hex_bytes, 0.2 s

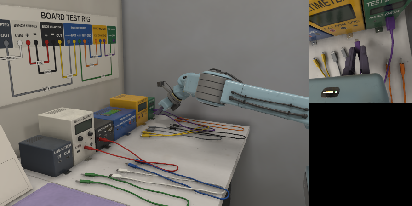R 22 333 1181, -64 71 30, 42 0 91, 12. Base. Camera 393, 0 24 97, 100 0 0

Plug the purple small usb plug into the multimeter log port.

7F480E8447F87FE80EFFF800800800
